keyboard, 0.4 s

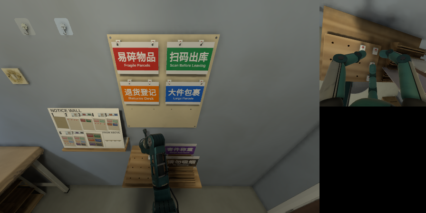R -49 625 429, 15 93 34, 96 -5 -28, 38, tips 0 -27 153, 24 14 153, -24 14 153. Base. Head 86 33. Camera 734, 0 54 84, 100 0 0

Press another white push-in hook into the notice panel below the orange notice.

> a10 f27 w2 k10 e8 j6
